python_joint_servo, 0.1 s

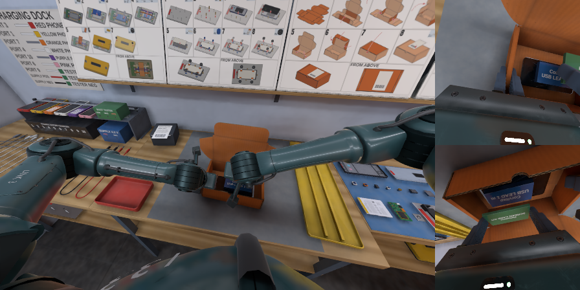R joints 96 14 -112 112 -126 78 110, 451 -16 84, 55 -4 -84, 6 100 -1, 89. L joints 71 42 -98 125 31 -79 88, 440 121 44, 57 -4 -82, -6 -100 0, 9. Torso joints 391. Base. Camera 113 16 509, 75 14 -65, 18 -98 0
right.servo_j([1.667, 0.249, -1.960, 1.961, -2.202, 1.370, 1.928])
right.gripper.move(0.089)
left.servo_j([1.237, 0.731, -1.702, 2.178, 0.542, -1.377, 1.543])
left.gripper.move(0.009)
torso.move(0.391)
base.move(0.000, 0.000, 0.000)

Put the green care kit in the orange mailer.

right.servo_j([1.593, 0.227, -2.016, 1.917, -2.294, 1.331, 1.962])
right.gripper.move(0.084)
left.servo_j([1.236, 0.731, -1.703, 2.178, 0.539, -1.375, 1.543])
left.gripper.move(0.000)
torso.move(0.392)
